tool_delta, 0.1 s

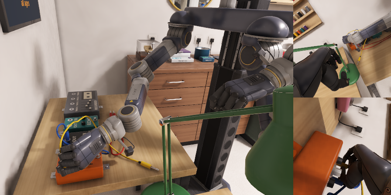R -225 412 421, -92 39 4, -5 0 -100, 1, tips 14 36 105, 18 59 108, 7 45 62, -10 43 56, -22 42 51. L 221 254 471, -30 95 10, 93 26 27, 14, tips 17 -26 106, 17 -68 108, 6 -43 74, -10 -40 66, -21 -39 59. Base. Camera 475, 2 42 91, 100 -6 0

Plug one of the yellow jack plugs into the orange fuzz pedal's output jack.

R499499499500500500503t500497501i500502500m500499500r500500500l501499500 L500500500500500500501t500500500i500500500m500500500r500500500l500500500 B500500500
